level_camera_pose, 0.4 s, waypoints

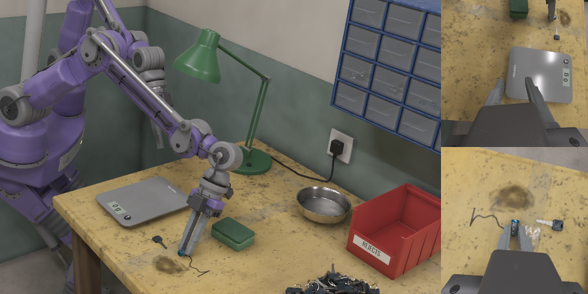R -11 810 1065, -32 88 -35, -73 0 68, 12. L -91 688 1365, 28 85 -44, -64 -17 -75, 38. Camera 824, 4 45 89, 100 -9 0
R497702516468588465427500568012 L477672591528585456436483425038

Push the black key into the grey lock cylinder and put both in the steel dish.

R498695517470589465423499564000 L477672590528585456435483426038
